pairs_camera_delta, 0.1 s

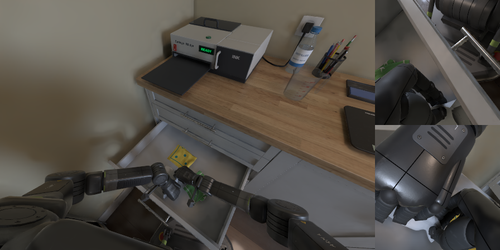R -48 307 801, -26 44 86, -78 -62 9, 0, tips 17 44 123, 20 60 124, 4 55 125, -13 54 122, -28 56 109. L -103 369 751, -26 45 86, -78 -62 8, 0, tips 13 -35 124, 21 -49 125, 5 -50 125, -13 -47 121, -27 -49 109. Base. Head 14 46. Camera 1323, -2 -63 -78

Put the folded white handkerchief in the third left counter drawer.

R: position x=+3 y=+3 z=+3 rotation rx=+0.0 ry=-0.2 rz=+0.1 thumb thumb_x=+1 thumb_y=+17 thumb_z=-7 index index_x=+0 index_y=-7 index_z=-2 middle middle_x=+0 middle_y=-5 middle_z=-2 ring ring_x=+0 ring_y=+0 ring_z=+0 little little_x=+0 little_y=+0 little_z=+0 | L: position x=+2 y=+3 z=+3 thumb thumb_x=+4 thumb_y=-21 thumb_z=-8 index index_x=-2 index_y=+13 index_z=-6 middle middle_x=+0 middle_y=+5 middle_z=-3 ring ring_x=+0 ring_y=-1 ring_z=+0 little little_x=+0 little_y=-1 little_z=+0 | base forward=+0 left=+0 turn_left=+0.0
